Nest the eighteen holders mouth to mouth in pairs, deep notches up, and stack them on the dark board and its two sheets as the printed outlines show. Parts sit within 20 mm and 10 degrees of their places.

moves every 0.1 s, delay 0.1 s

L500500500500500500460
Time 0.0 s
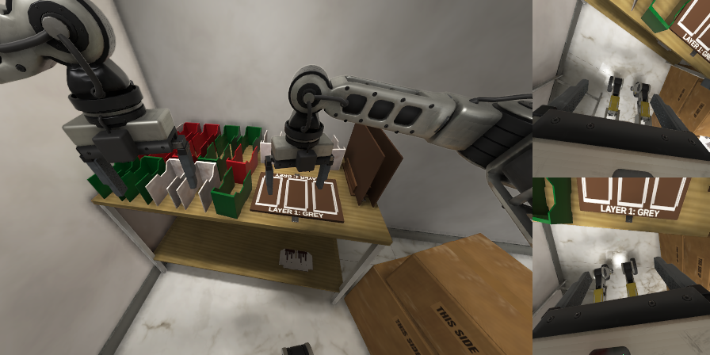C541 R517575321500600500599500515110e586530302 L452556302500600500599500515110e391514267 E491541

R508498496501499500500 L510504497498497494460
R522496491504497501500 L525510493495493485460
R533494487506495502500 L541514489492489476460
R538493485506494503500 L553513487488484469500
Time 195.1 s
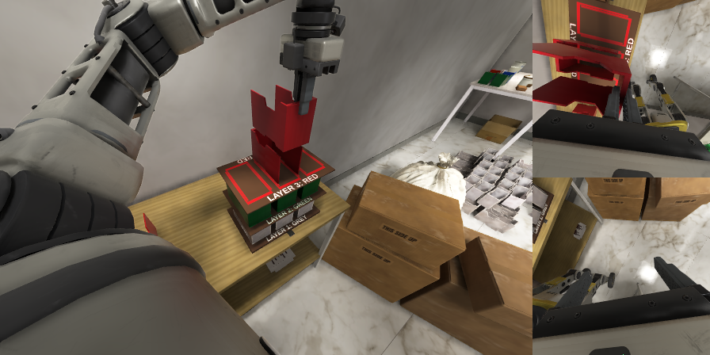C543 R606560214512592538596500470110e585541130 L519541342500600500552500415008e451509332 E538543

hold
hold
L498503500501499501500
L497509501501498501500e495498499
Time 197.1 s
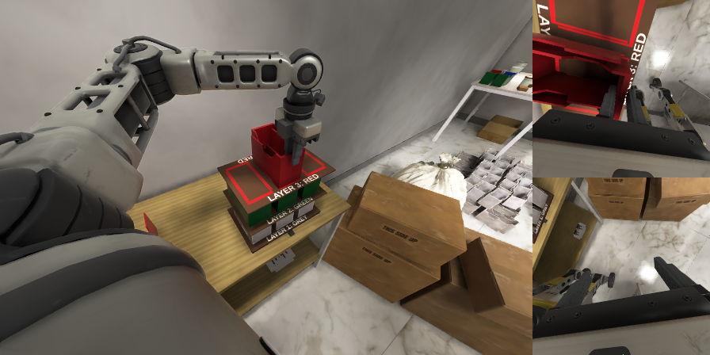C543 R606560214512592537595500470110e585541130 L518575342499600501554501416019e446521334 E538543

hold
hold
L500484500
L497469499501500500497
L484466498501497500500
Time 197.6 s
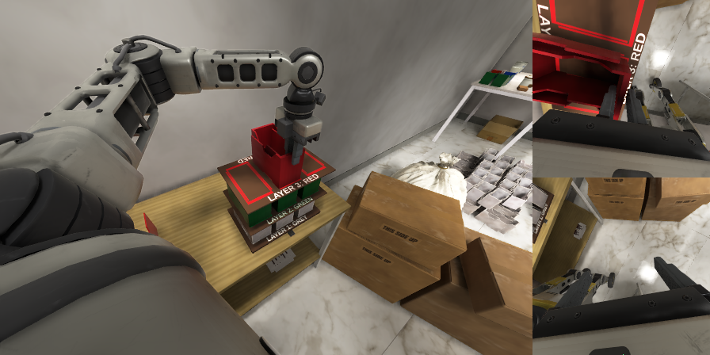C543 R606560214512592537595500470110e585541130 L518571342500600501554501416019e446519333 E538543

L468474496500494500500
L455490495499491500500
L448506494499488500500
L447514494500487500500
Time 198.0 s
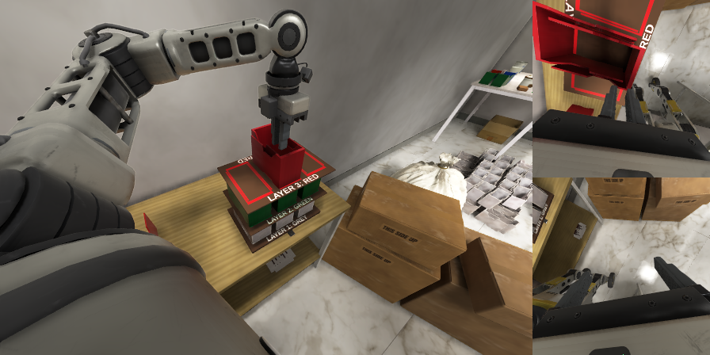C543 R606560214512592537596500470110e585541130 L506562341500600501560501420016e435518331 E538543

L448516493500487501500
L448517494500486501500
L448518494500486500500
L448519494500486500500
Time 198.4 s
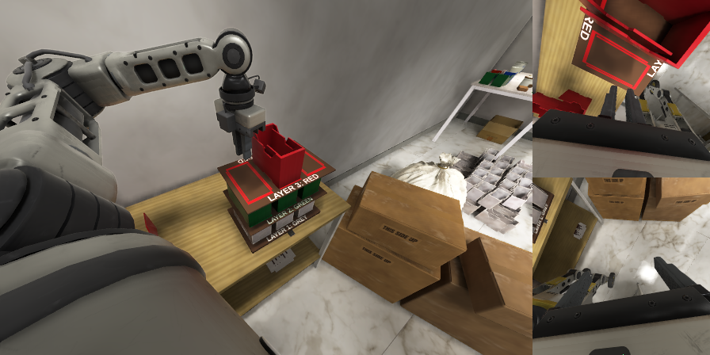C543 R606560214511592537596500470110e585541130 L480570338499600502577501436016e409528317 E538543

L449519494499486500500
L449518494499486500500
L449518494500486500500e470516454
L449518494500486501500e475518454
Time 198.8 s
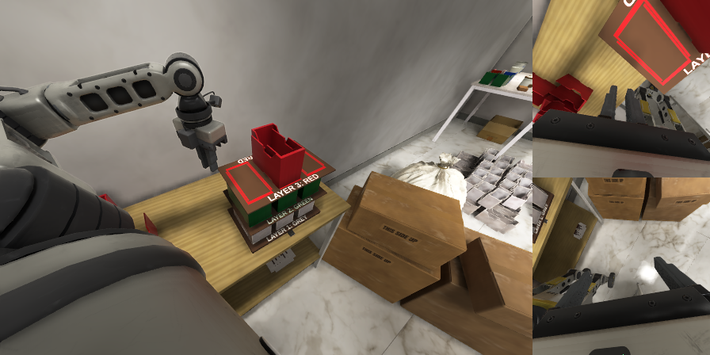C543 R606560214511592537595500470110e585541130 L458578335500600501589500454016e393535298 E538543

L449519494500486501500e479515453
L449519494500486500500e483511452
L448518494500486500500e488509455
L448518494500486500500e491508456
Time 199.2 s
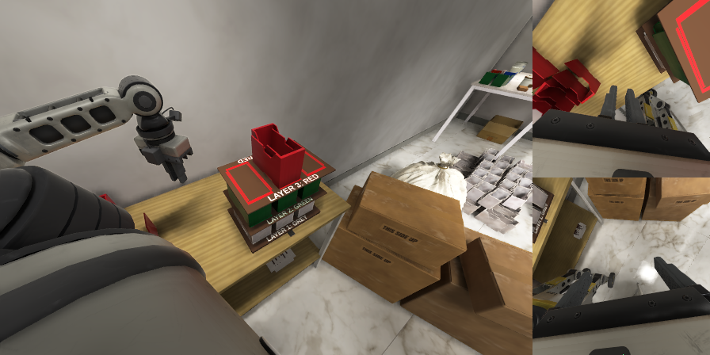C543 R606560214512592537595500470110e585541130 L435586333500600501596500473016e386540278 E538543

L448519494500486501500e495506462
L449518494500486500500e497504465
L449518494500486500500e499504470
L449519494500486500500e500504473
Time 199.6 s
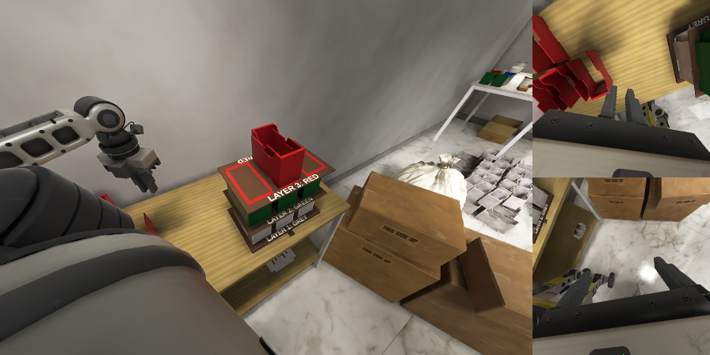C543 R606560214512592537595500470110e585541130 L413594330500600501600500494016e384543262 E538543

L449519494500486501500e501504479
L449518494500486501500e501503483
L449518494500486500500e502505489
L448518494500486500500e502506492
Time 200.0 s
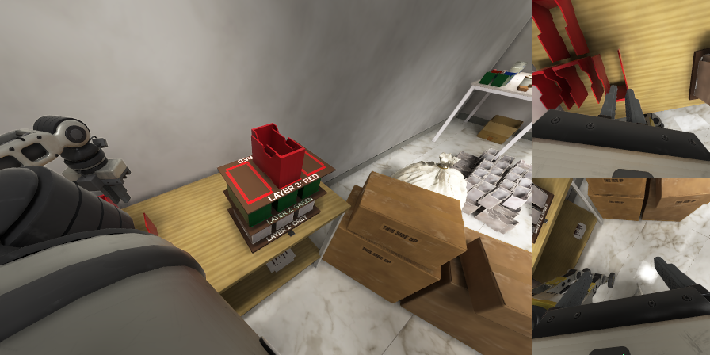C543 R606560214512592537595500470110e585541130 L394601328500600501599500513016e384544256 E538543

L449518494500486500500
L449519494500486501500
L449518495500486501500
L449519495500486500500
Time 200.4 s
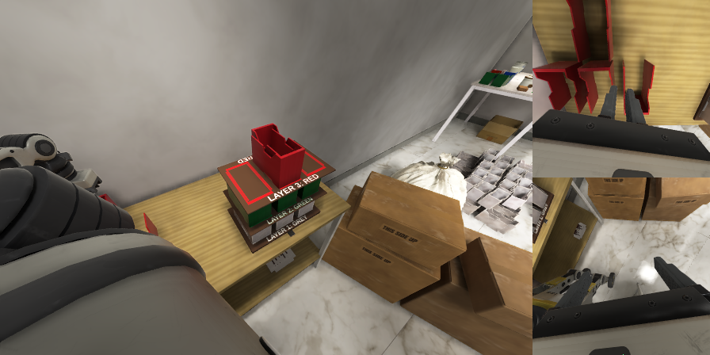C543 R606561214512592537595500470110e585541130 L371609325500600500594500533016e385546255 E538543

L451520495501487500500
L458521496501490501500
L467521497500493501500
L480517499
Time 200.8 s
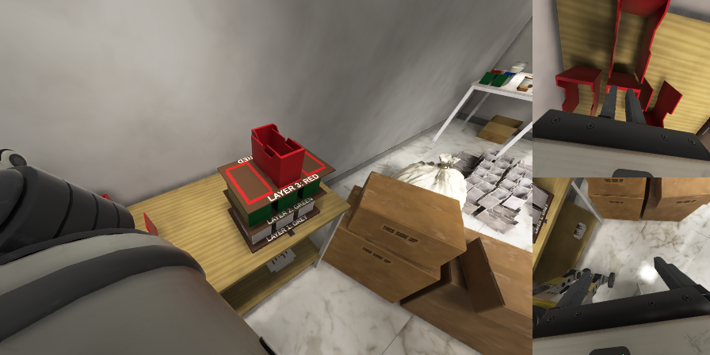C543 R606560214512592538595500470110e585541130 L350618322500600501586499550016e385549261 E538543

L491512501
L497507501
L500503501
L500501501
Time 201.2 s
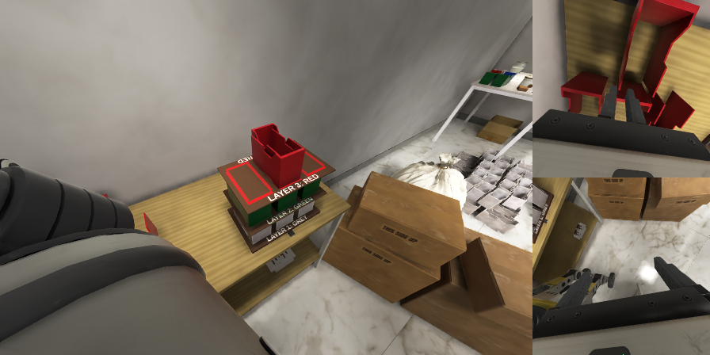C543 R606560214512592537595500470110e585541130 L345624322500600500585500553016e386551265 E538543

hold
hold
hold
L500512501
L500524501
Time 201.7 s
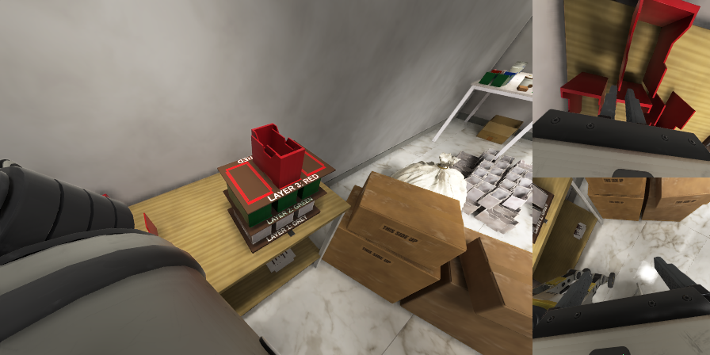C543 R606561214512592537595500470110e585541130 L345625322500600500585500553016e387552266 E538543

L500529501
L500527500
L500520500
L500512500
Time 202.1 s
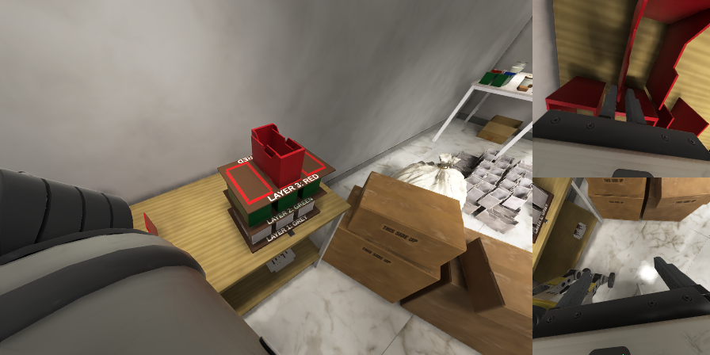C543 R606560214512592537595500470110e585541130 L345635322500600500585500553016e388557270 E538543

L500506500
L500503500
hold
hold
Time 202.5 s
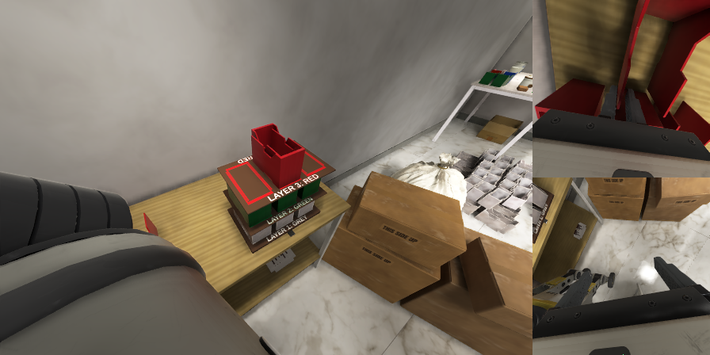C543 R606560214512592537595500470110e585541130 L345639322500600500585500553016e389559271 E538543

L500500500500500500484
hold
hold
hold
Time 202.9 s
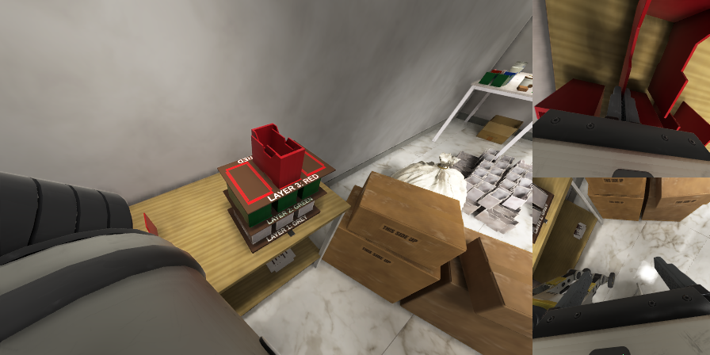C543 R606560214512592537595500470110e585541130 L345639322500600500585500553003e389559271 E538543

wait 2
L500488500
L500474500
L500460500
L500451500
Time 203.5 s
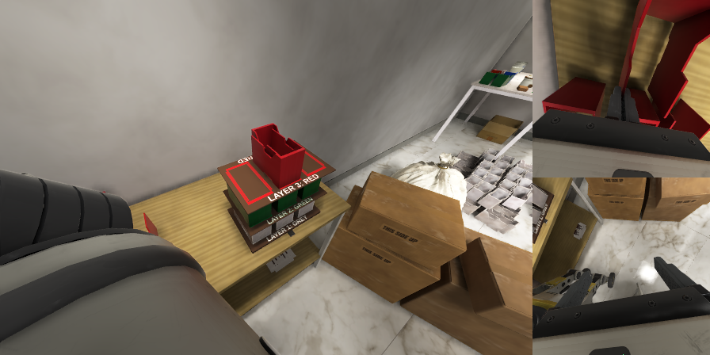C543 R606560214512592537595500470110e585541130 L345634322500600500585500553003e388556269 E538543

L500447500
L502447501500501499500
L515448505500507499500
L531451510500515500500
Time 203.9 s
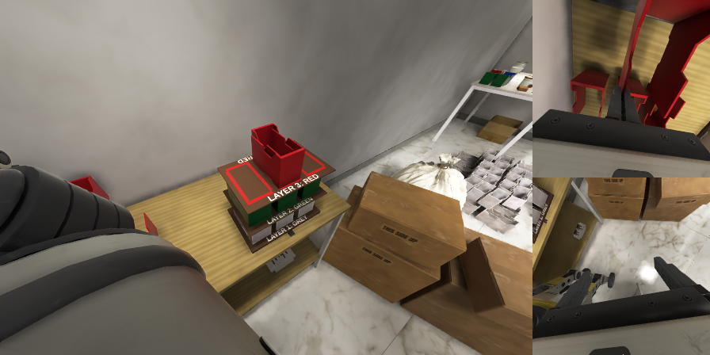C543 R606560214512592537595500470110e585541130 L345612322500600500585500552003e385546263 E538543

L545461513500526500500e499489487
L555472515500534500500
L559477517501538499500
L560478517500539499500
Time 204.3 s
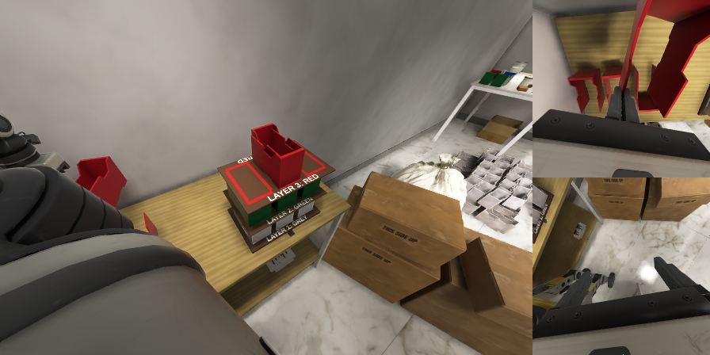C543 R606560214512592537595500470110e585541130 L366593328499600500599501512003e384539259 E538543

L560477518500539499500
L560477518500538499500e500498519
L560478518501538499500
L560477518501538499500
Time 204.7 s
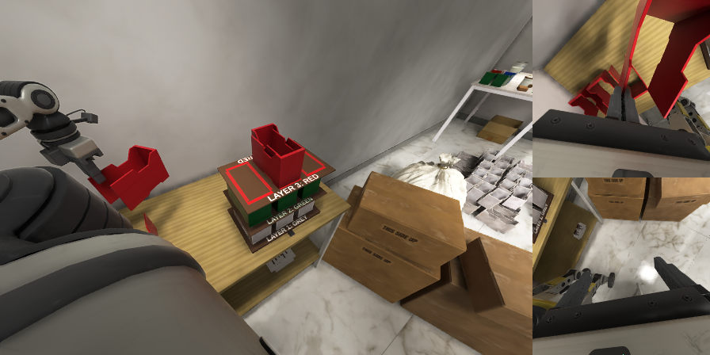C543 R606560214512592537595500470110e585541130 L392583336500600500590500456003e384536266 E538543

L560477517500538500500
L560478517500538500500e506488538
L559480517500538499500
L559481517500538499500
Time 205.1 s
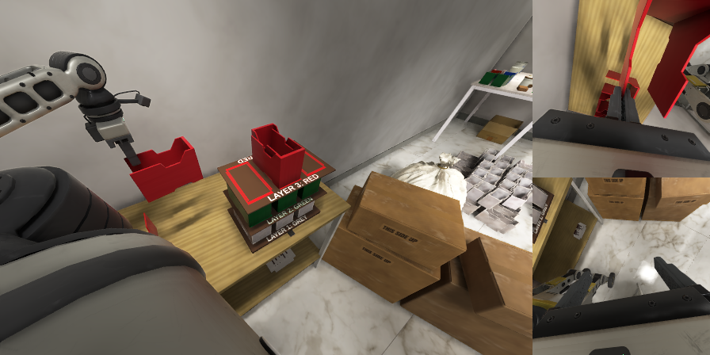C543 R606560214512592537595500470110e585541130 L414575342499600500557500418003e385533278 E538543

L557483517500538499500
L555484516500538499500
L553486515500538499500
L553486516501538499500
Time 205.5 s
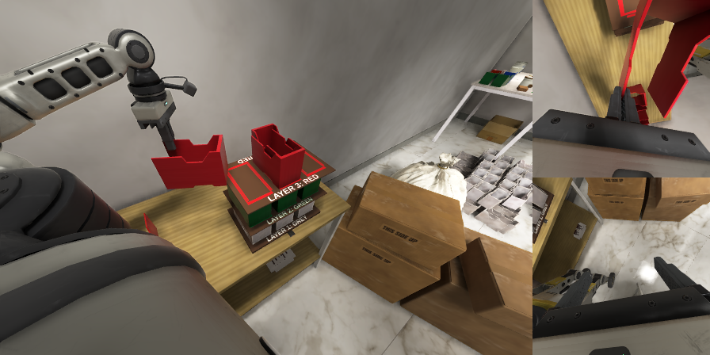C543 R606561214512592537595500470110e585541130 L439567349500600499502499400003e393531297 E538543

L553487516501538499500
L554488515500539499500
L553488515500538500500
L551489515500536500500e541492531
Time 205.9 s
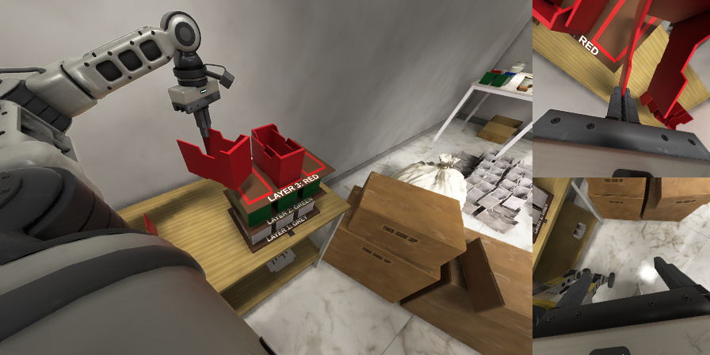C543 R606561214512592537595500470110e585541130 L465561357500600500441500420003e412529319 E538543

L545494513500528499500
L536499510501519499500
L522505506500509499500
L510508503
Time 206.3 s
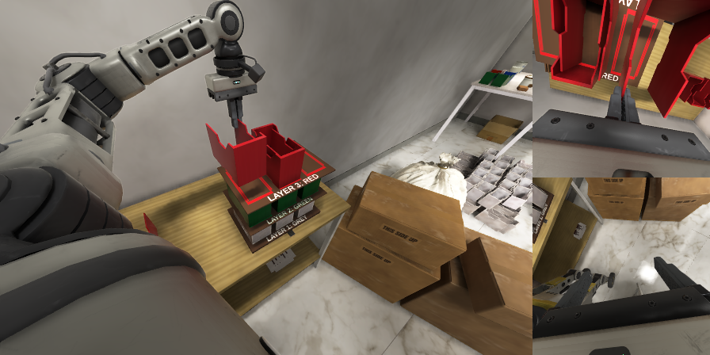C543 R606560214512592537595500470110e585541130 L482559361500600500416500445003e422527326 E538543

L503507501500500500500
L501503500
hold
L500500500
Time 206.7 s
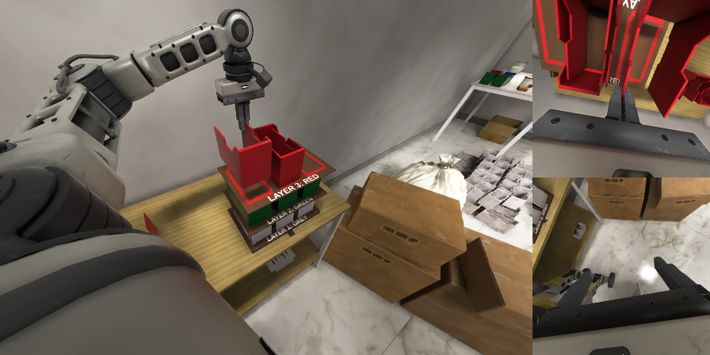C543 R606560214512592537595500470110e585541130 L485562362500600500415500447003e425527327 E538543

L500500500
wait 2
L501503499499500499500
L502508498
L501516498499500500500
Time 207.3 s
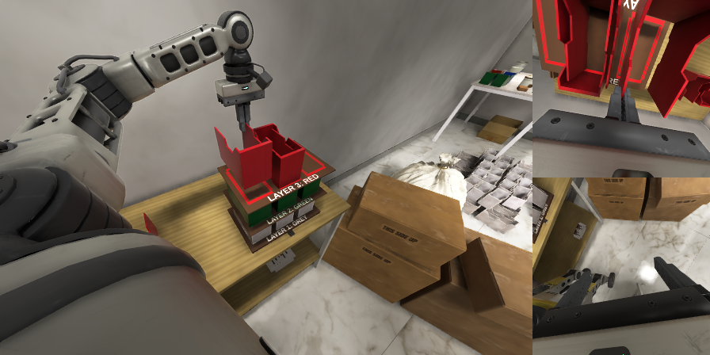C543 R606560214512592537595500470110e585541130 L485563362501600500415501447003e424528327 E538543

L500522499
L500526500
L500525500
L500518499
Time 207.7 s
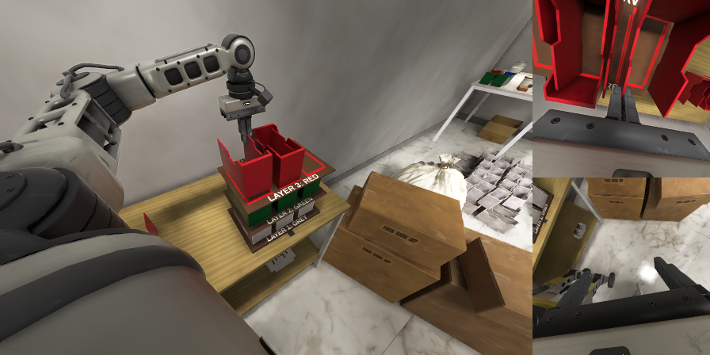C543 R606560214512592537595500470110e585541130 L485573362501600500415500447003e423530327 E538543

L500510500
L500504500
L500502500500500500511
hold
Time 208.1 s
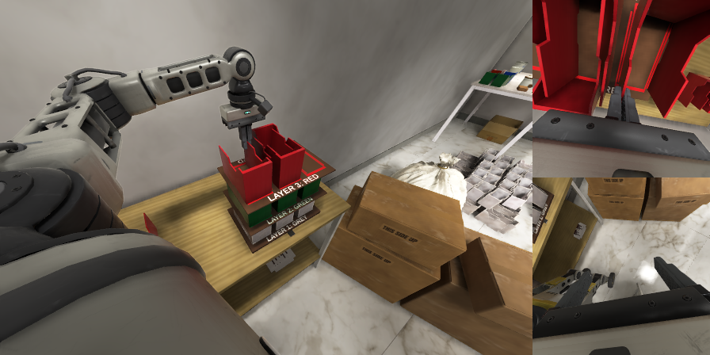C543 R606560214512592537595500470110e585541130 L485577362501600500415500447003e423532327 E538543

hold
hold
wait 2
L500493500
L500485500
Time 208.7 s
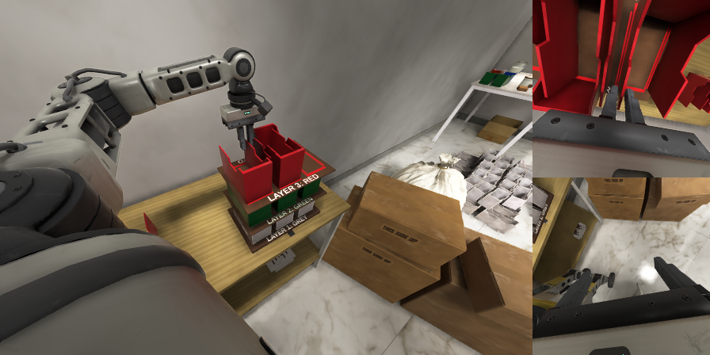C543 R606560214512592537595500470110e585541130 L485576362501600499415500447014e423531327 E538543

L500478500
L498474499500499500507
L484472495500496500500
L469475490500492500500
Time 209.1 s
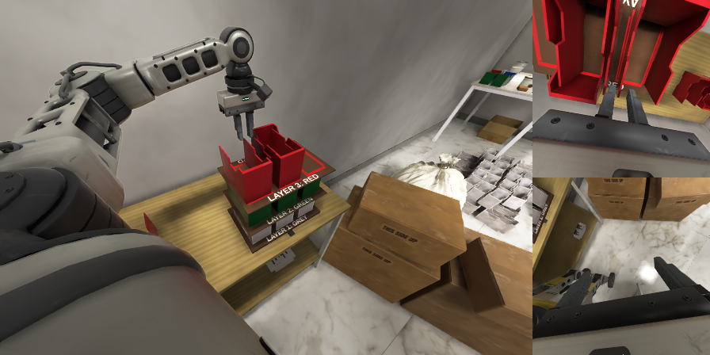C543 R606561214511592537595500470110e585541130 L482565361501600500417501445021e421529326 E538543

L456487485500486500500
L450501483499482500500
L449511483499481500500
L450515483500482501500
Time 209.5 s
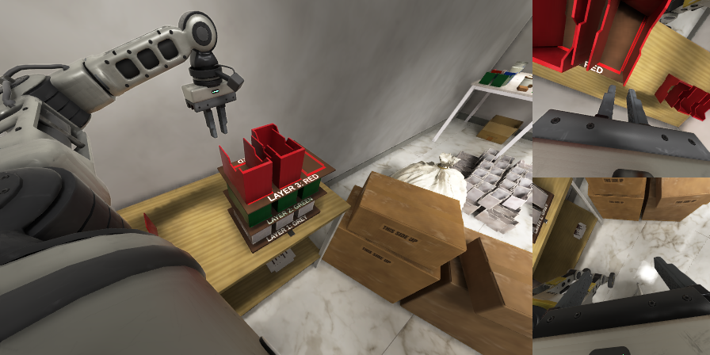C543 R606560214512592537595500470110e585541130 L462564354501600500432501427021e406530314 E538543

L451518483500482501500
L451520484499482500500e469504459
L452522484499483500500e474505458
Re501503501 L453524485500483500500e478505457
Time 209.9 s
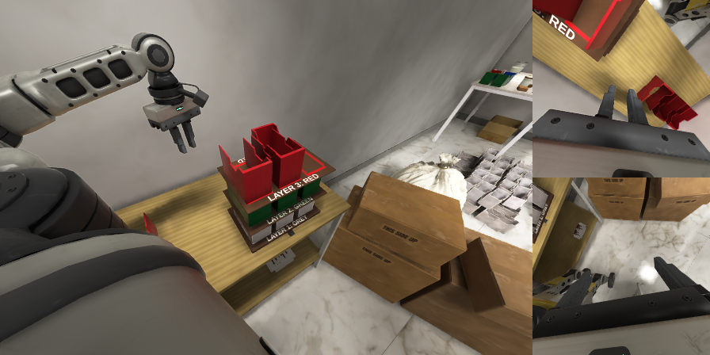C543 R606560214511592537596500470110e586541130 L441572347501600500454500411021e392530296 E538543

Re499499499 L454525485500483501500
L454526484500483500500
L454526484500482500500
L454525485500482500500
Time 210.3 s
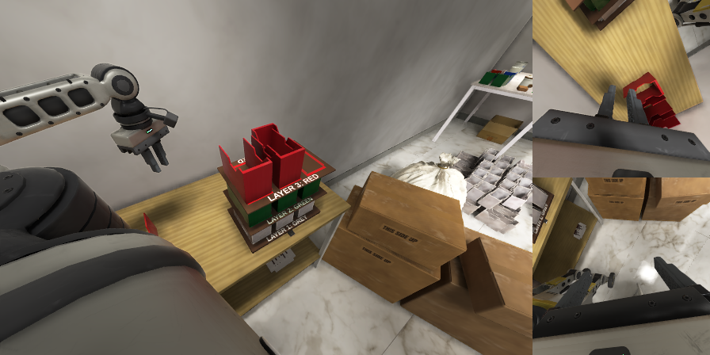C543 R606560214512592537595500470110e585541130 L421584340501600500479500402021e385531277 E538543

L454525485500483501500e494502468
Re501503501 L454526485500483501500e496504470
Re499498499 L454526485500482500500e498504473
L454526485500482500500e499502476
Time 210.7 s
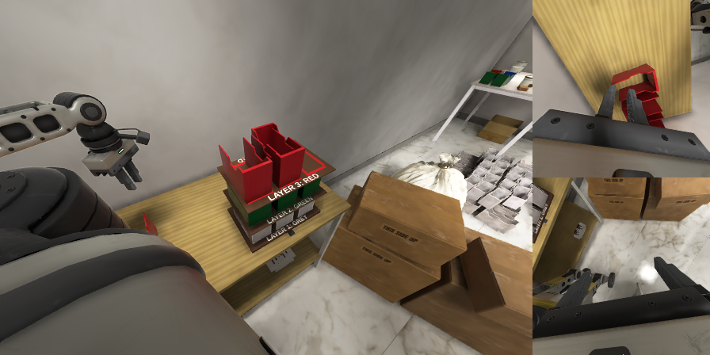C543 R606560214512592538595500470110e586541130 L401595334501600500505500400021e383532264 E538543

Re500501500 L453526485500483501500e500505480
L454525485500483501500e501508484
L454525485500483500500
L454526484500483500500
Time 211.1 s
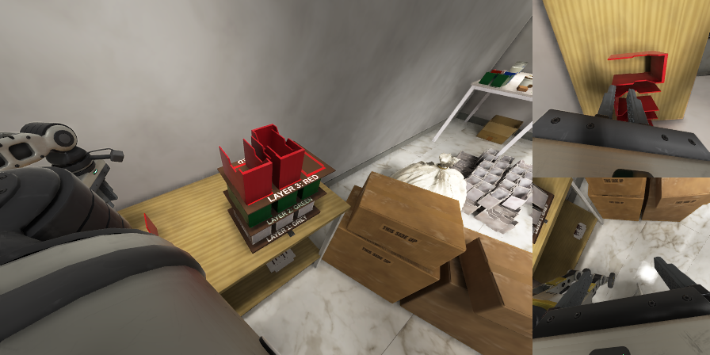C543 R606562214512592537596500470110e585541130 L381608327501600500531500405021e384537257 E538543

L454527484500482501500
L456527486500483501500
L462527488500488501500
L471526490500492500500
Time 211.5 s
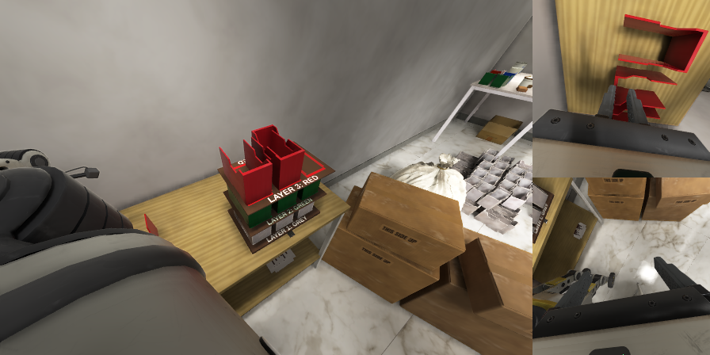C543 R606562214512592537595500470110e585541130 L362619321500600500552500415021e384541256 E538543

L483520494
L493513498
L498507500
L499503500
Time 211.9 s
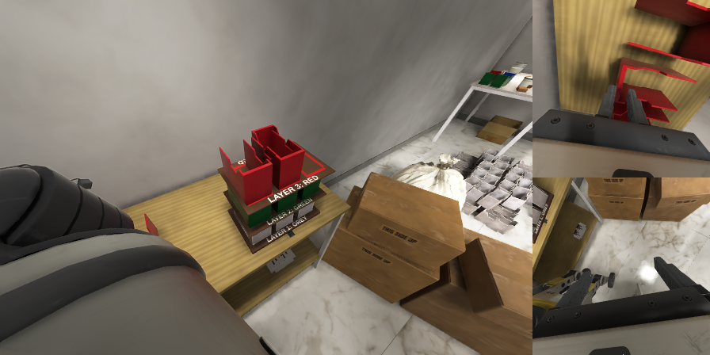C543 R606562214512592537595500470110e585541130 L357626319501600500555500416021e384544258 E538543

L500501500
hold
hold
hold
L500510500500500501500
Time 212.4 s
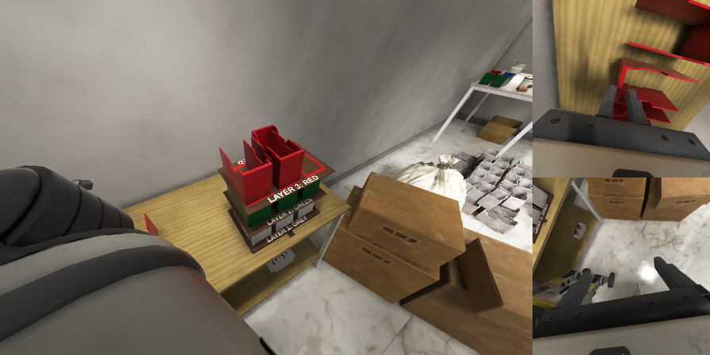C543 R606562214512592537595500470110e585541130 L357626319501600500555500416021e384544258 E538543

L500519500
L500523501
L500521501
L500515500
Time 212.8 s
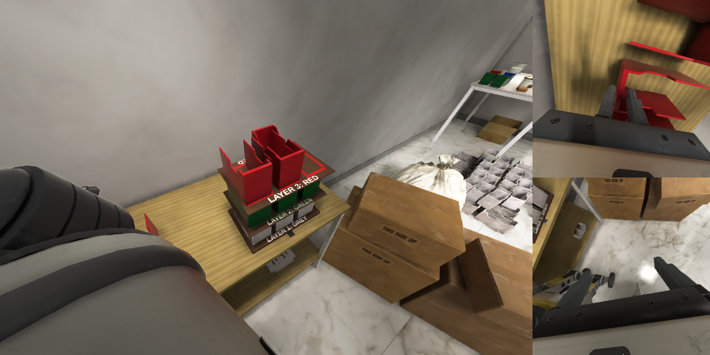C543 R606562214512592537596500470110e585541130 L358634319500600500555500416021e385547260 E538543

L500509500
L500504500
L500502500
hold
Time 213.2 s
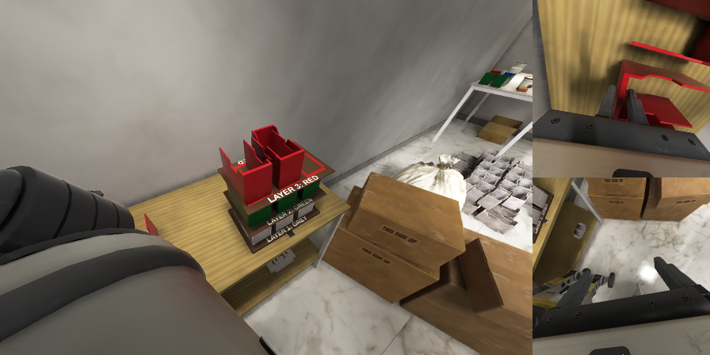C543 R606562214512592537595500470110e585541130 L358638319500600500555500416021e386550261 E538543

L500501500500500500479
hold
hold
hold
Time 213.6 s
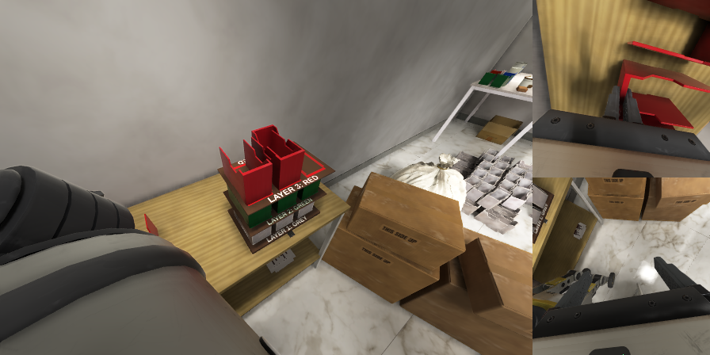C543 R606562214512592537595500470110e585541130 L358638319500600500555500416008e386550262 E538543

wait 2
L500485500
L500469500
L500457500
L500451500
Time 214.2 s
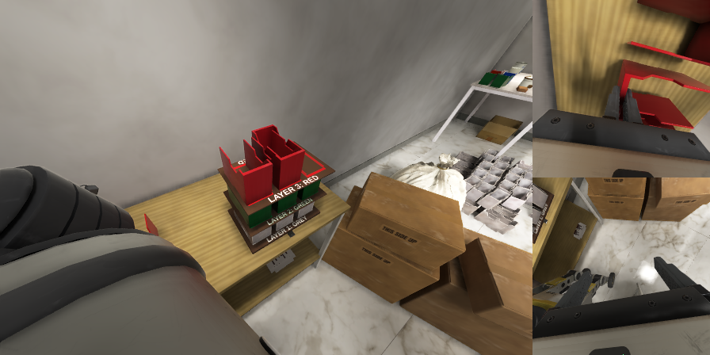C543 R606562214512592537595500470110e585541130 L357627319499600500555500416008e384544258 E538543

L500448500
L501448501
L507450506501500499500e499483494
L514454513503500499500e500488495
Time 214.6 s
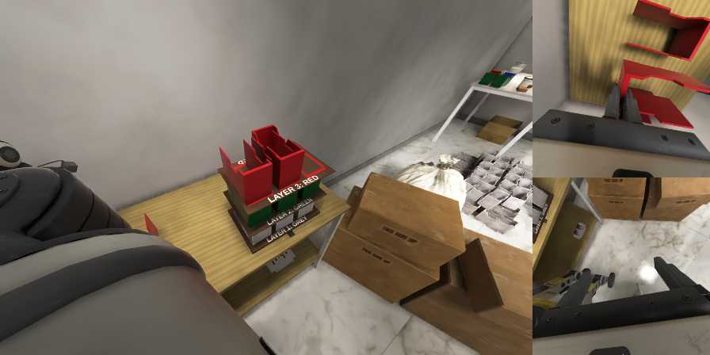C543 R606562214512592537595500470110e585541130 L358604321500600501555501416008e384534254 E538543

L523460522505500499500
L529466528507500498500
L532470532509500498500
L533471533509500498500
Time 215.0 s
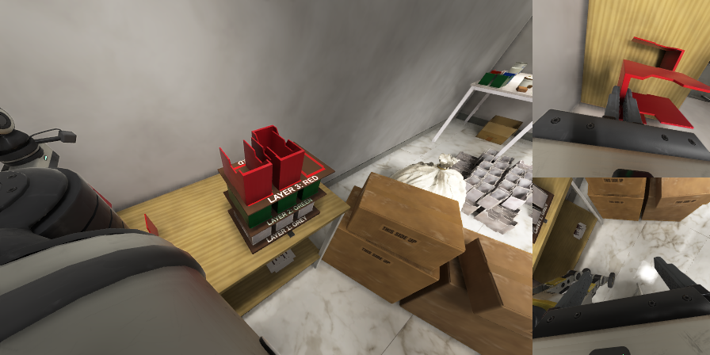C543 R606562214512592537595500470110e585541130 L370589332502599511555508417008e384531255 E538543

L534471532509501498500
L534470531509501498500
L534470530509500498500e499502514
Re501502501 L535470529508500498500
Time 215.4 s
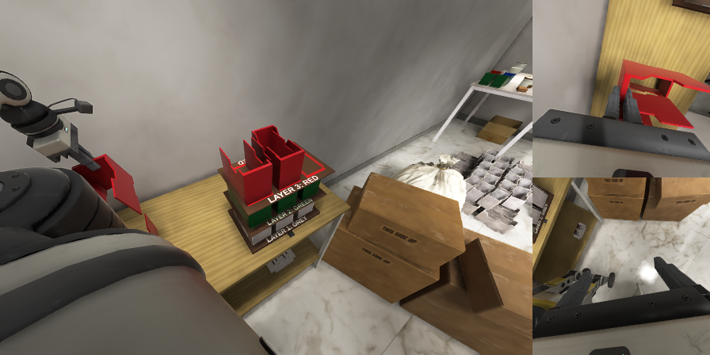C543 R606562214512592537595500470110e585541130 L385576345504597524555518418008e383530260 E538543

L536470527505500498500
L537470524
L538469522
L538470519500501500500
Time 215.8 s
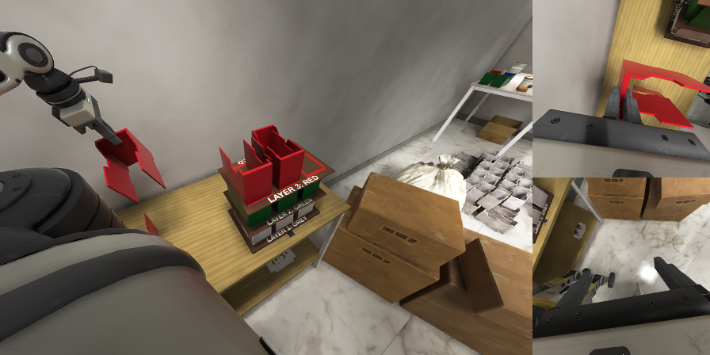C543 R606562214512592537595500470110e585542130 L399565355506596528555520419008e384529268 E538543

L539470517
L540470516
L541469515
L541469514
